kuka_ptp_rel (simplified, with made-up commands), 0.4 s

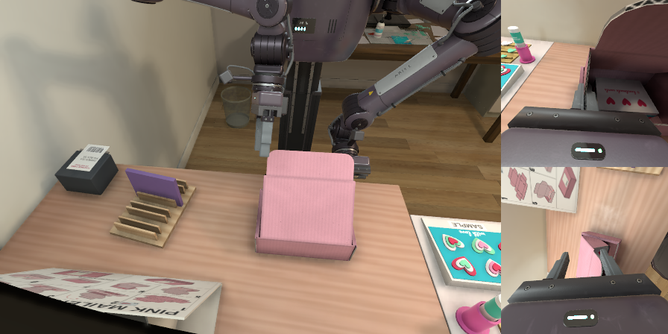R joints 108 36 -102 118 -79 -19 68, 512 -119 1096, 52 -3 -85, -83 -23 -50, 60. L joints 95 16 -143 112 -28 -81 -12, 523 100 945, 93 0 -37, 0 -100 0, 2. Torso joints 806. Base. Camera 970 -85 1498, -70 -9 -71, -11 99 -2

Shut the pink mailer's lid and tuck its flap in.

R: PTP_REL {A1 3.97, A2 -12.26, A3 -3.87, A4 -16.76, A5 1.79, A6 19.65, A7 0.87}
L: GRIP(3.4)
